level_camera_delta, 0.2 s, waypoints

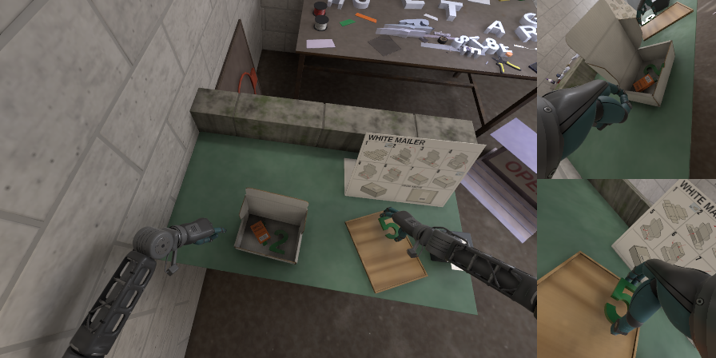R 483 899 193, 1 100 0, -28 1 96, 86, tips 14 -3 124, 24 98 125, 6 99 125, -10 42 57. L -214 803 136, -6 100 0, -82 -5 -57, 0, tips 33 -78 95, 28 -109 122, 5 -40 64, -10 -38 59. Base. Head -5 66. Camera 1812, 0 91 41, 100 0 0

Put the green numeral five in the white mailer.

R422466466500501501486t500516501i499491501m500493500r500500500 L500500500500500500500t500499500i500500500m500500500r500500500 B500500500
